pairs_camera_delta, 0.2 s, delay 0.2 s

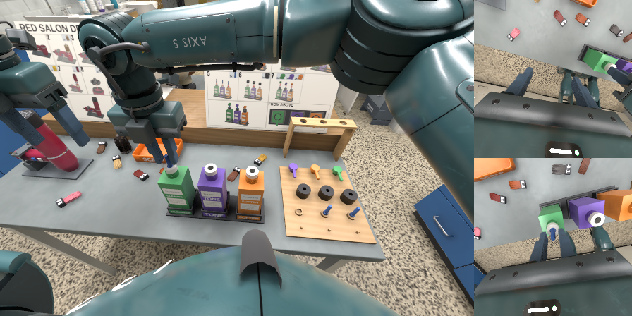R -150 -1 382, 1 69 72, 100 5 -7, 22. L -323 -36 324, 0 69 72, 100 2 -2, 76. Base. Head 5 46. Camera 464, 0 -69 -72

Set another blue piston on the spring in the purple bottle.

R: position x=+30 y=-27 z=-31 | base forward=+0 left=+0 turn_left=+0.0
